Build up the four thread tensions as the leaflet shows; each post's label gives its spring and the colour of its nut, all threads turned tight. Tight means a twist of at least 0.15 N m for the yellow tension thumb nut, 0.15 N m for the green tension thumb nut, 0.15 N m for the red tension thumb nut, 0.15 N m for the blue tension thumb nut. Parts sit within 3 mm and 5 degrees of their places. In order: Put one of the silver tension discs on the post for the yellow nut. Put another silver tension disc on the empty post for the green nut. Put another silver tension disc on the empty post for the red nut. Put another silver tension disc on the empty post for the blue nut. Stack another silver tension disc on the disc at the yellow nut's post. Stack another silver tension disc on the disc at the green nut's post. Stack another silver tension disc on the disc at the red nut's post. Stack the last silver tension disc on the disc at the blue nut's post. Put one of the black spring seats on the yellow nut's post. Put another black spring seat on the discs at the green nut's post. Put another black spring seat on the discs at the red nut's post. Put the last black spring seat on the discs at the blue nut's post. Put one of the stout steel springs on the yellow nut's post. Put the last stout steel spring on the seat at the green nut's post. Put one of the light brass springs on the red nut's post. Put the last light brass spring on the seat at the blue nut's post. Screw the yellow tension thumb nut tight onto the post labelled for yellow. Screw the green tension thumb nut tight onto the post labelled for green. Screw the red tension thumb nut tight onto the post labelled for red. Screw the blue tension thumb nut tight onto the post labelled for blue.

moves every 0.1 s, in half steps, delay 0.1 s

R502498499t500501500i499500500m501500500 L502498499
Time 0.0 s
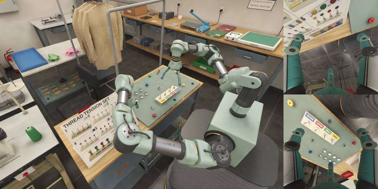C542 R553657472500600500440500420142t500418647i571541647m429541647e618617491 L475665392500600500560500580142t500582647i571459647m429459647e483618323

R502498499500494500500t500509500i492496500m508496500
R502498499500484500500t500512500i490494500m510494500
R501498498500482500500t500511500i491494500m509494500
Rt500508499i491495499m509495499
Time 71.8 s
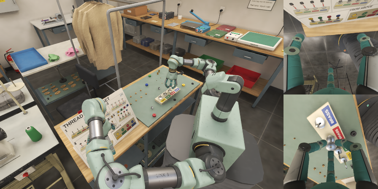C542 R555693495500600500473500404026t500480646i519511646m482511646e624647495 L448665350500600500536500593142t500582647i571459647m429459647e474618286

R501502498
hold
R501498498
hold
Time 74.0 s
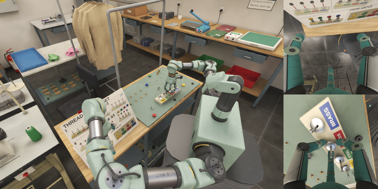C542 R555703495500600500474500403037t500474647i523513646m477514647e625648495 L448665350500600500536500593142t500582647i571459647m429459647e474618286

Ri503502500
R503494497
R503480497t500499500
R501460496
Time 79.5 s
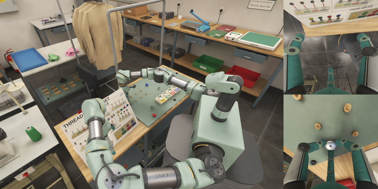C542 R458709475500600500474500403026t500478646i519511646m483511646e529646468 L448665350500600500536500593142t500582647i571459647m429459647e475618285

Rm505496498
Ri495496498
hold
Rt500505498m505496497
R504496499
R504492499i494496498m506496497
R504482499
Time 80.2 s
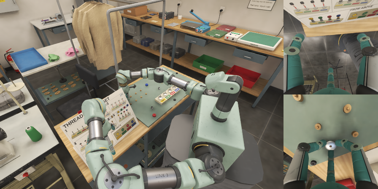C542 R458709475500600500474500403026t500478646i519511646m483510646e529646468 L448665350500600500536500593142t500582647i571459647m429459647e475618285

R508460500t500506498m506495497
R518438503
R551432511
R589442522i494495497
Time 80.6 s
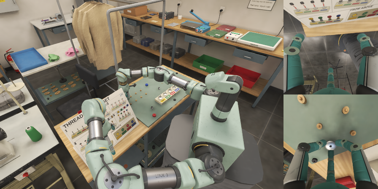C542 R459703475500600500474500403026t500478646i518511646m483510646e531641470 L448665350500600500536500593142t500582647i571459647m429459647e475618285

R621458534
R637468538
R641476537498502499500
R642478535
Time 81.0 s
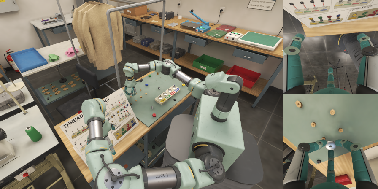C542 R478697481499600501474500403026t500478646i518511646m483510646e552637486 L448665350500600500536500593142t500582647i571459647m429459647e475618285

R642480535
R641478537
R641478537
R639478537
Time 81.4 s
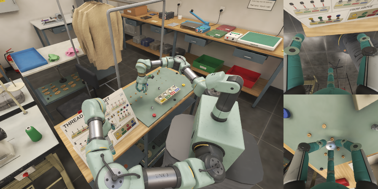C542 R500694487499600500473500404026t500478646i518511646m483510646e574636495 L448665350500600500536500593142t500582647i571459647m429459647e475618286

R639478537
R639478537
R639478537
R640478535
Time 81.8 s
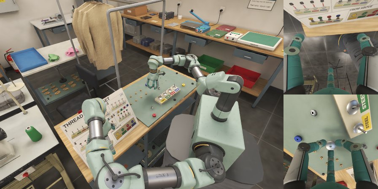C542 R523690493499600500474500404026t500478646i518511646m483510646e596638498 L448665350500600500536500593142t500582647i571459647m429459647e475618286

R640480535501502498500
R640480535
R638484534
R632488534
